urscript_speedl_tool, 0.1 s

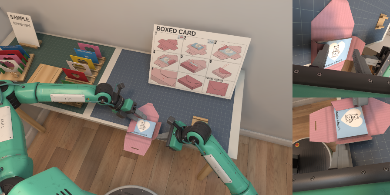R 9 879 315, -67 71 21, 30 0 95, 0. L -83 870 405, 65 74 -20, 70 -68 -22, 54. Base. Camera 914, -5 86 51, 100 6 0

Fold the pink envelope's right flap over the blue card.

speedl(in_tool([0.088, -0.001, 0.055, 0.00, 0.00, 0.00]), a=5) # right
rq_move(254) # right
speedl(in_tool([0.000, 0.000, 0.000, 0.00, 0.00, 0.00]), a=5) # left
rq_move(131) # left
set_base([0.000, 0.000, 0.00])
